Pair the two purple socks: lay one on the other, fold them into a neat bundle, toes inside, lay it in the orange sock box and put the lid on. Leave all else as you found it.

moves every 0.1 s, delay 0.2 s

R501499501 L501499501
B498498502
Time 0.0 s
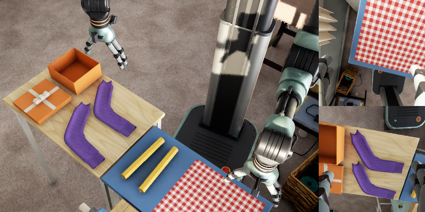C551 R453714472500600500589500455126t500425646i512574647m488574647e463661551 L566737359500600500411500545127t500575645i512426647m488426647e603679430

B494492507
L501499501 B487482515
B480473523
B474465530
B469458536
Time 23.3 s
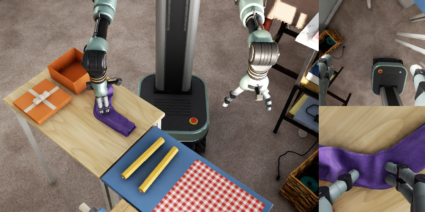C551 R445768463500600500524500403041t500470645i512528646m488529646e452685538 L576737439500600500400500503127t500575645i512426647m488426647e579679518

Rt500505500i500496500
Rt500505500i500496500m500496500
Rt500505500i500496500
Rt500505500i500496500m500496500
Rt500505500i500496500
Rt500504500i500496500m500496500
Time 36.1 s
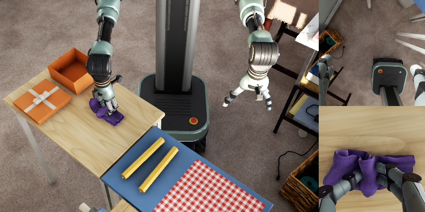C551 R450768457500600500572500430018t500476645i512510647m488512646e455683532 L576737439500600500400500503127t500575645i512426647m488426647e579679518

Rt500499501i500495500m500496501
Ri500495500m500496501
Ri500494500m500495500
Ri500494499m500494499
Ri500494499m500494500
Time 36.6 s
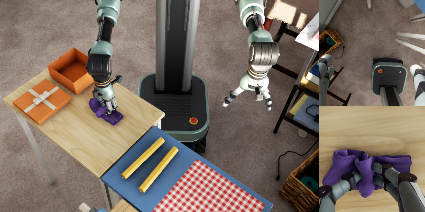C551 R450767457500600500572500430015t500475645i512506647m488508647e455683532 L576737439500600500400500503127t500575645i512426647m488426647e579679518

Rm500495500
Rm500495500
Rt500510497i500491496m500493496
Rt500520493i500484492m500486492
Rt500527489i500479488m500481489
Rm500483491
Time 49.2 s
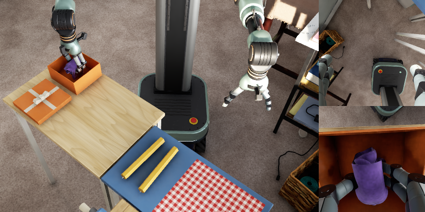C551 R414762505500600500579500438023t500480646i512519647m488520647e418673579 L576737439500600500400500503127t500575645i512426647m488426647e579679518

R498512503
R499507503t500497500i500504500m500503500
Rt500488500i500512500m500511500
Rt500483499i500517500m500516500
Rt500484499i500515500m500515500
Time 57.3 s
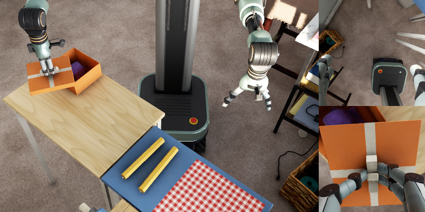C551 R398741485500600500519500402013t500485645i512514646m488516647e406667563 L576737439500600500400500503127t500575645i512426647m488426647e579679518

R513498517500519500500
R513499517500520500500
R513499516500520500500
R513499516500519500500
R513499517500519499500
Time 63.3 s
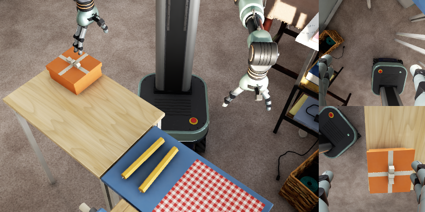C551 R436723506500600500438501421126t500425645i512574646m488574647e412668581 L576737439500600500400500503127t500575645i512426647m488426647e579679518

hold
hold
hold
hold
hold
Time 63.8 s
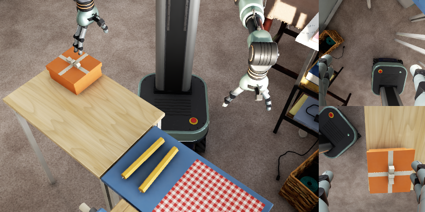C551 R436723506500600500438501421126t500425645i512574646m488574647e412668581 L576737439500600500400500503127t500575645i512426647m488426647e579679518

done
